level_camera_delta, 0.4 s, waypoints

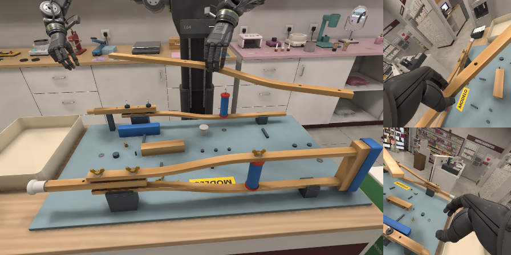R -435 234 777, 35 94 -5, 7 -8 -99, 40, tips 12 13 105, 20 66 106, 5 66 105, -9 33 56, -18 33 51. L 58 198 622, -3 100 1, 47 1 88, 18, tips 12 -26 104, 15 -56 105, 3 -56 105, -11 -55 102, -23 -54 92. Base. Camera 551, -1 55 83, 100 1 0

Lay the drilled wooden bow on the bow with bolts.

R510505516509499501501t500500500i500500499m500499500r500500500l500500500 L501502508500534503485t502465481i502522491m501511495r501505499l500499500 B500500500
